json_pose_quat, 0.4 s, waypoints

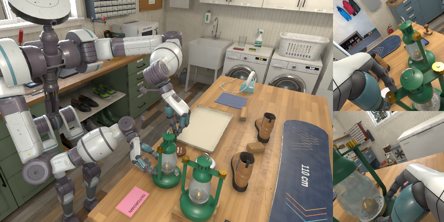R 697 99 54, 81 32 -49, 36 -93 0, 32, tips 28 22 153, 26 94 155, 9 54 91. L 724 186 228, 0 1 -100, -98 -21 0, 0, tips 8 -44 153, 37 -71 155, 9 -55 87. Base. Camera 1193 -442 772, -56 66 -50, 75 66 4
{"right": {"position": [0.697, 0.099, 0.054], "rotation": [0.092, -0.847, -0.160, -0.498], "gripper": 0.032, "thumb": [0.028, 0.022, 0.153], "index": [0.026, 0.094, 0.155], "middle": [0.009, 0.054, 0.091]}, "left": {"position": [0.724, 0.186, 0.228], "rotation": [0.001, -0.779, 0.627, 0.004], "gripper": 0.000, "thumb": [0.008, -0.044, 0.153], "index": [0.037, -0.071, 0.155], "middle": [0.009, -0.055, 0.087]}, "base": [0.000, 0.000, 0.000]}

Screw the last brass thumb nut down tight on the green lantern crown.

{"right": {"position": [0.699, 0.099, 0.040], "rotation": [0.096, -0.855, -0.157, -0.485], "gripper": 0.033, "thumb": [0.021, 0.022, 0.153], "index": [0.022, 0.095, 0.155], "middle": [0.009, 0.054, 0.090]}, "left": {"position": [0.727, 0.187, 0.225], "rotation": [0.000, -0.779, 0.627, 0.005], "gripper": 0.005, "thumb": [0.007, -0.038, 0.153], "index": [0.037, -0.076, 0.156]}}
